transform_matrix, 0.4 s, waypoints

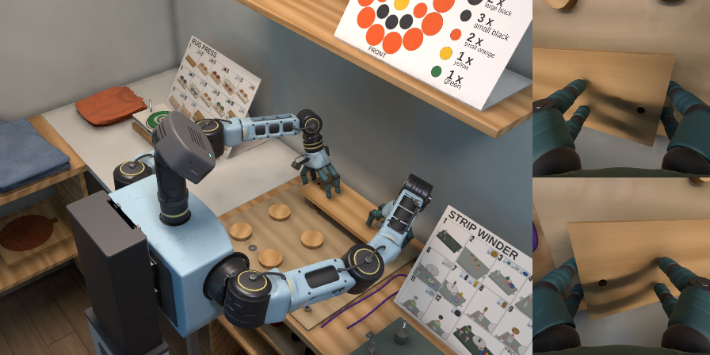R 640 -139 71, 4 32 -95, 0 95 32, 89, tips 19 -54 130, 19 51 131, -19 51 131, -19 -55 131. L 634 119 71, 3 -32 -95, 2 95 -32, 89, tips 19 56 130, 19 -49 131, -19 -49 131, -19 57 130. Base. Camera -408 -875 1257, 50 60 -63, 78 -63 1
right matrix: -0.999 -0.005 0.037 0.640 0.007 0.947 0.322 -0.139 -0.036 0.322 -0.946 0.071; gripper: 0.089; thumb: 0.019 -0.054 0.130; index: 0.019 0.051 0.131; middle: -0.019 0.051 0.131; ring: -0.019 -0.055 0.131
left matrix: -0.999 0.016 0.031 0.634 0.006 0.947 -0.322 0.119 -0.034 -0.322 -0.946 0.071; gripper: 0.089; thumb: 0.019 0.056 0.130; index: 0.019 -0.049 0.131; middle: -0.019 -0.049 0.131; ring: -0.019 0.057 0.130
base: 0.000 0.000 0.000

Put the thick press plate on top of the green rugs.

right matrix: -0.999 -0.007 0.035 0.640 0.005 0.945 0.327 -0.136 -0.036 0.327 -0.944 0.074; gripper: 0.072; thumb: 0.019 -0.045 0.131; ring: -0.019 -0.044 0.132
left matrix: -0.999 0.019 0.029 0.635 0.008 0.945 -0.327 0.117 -0.034 -0.327 -0.944 0.075; gripper: 0.075; thumb: 0.019 0.052 0.131; ring: -0.019 0.050 0.131
